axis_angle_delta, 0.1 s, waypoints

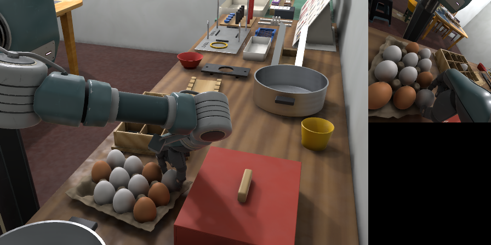R 524 -131 53, 0 2 -100, -81 58 2, 21, tips 15 22 124, 15 73 125, 6 43 74, -10 40 66, -22 39 60. Base. Camera 751 -740 566, -27 82 -50, 95 31 0

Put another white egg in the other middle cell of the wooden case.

position: 0.0 0.0 0.0; rotation: -0.15 -0.13 0.98 0.3; gripper: 1.9; thumb: 0.0 0.2 0.0; index: 0.0 0.0 0.0; middle: 0.0 0.1 0.0; ring: 0.0 0.0 0.0; little: 0.0 0.0 0.0
base: 0.0 0.0 0.0
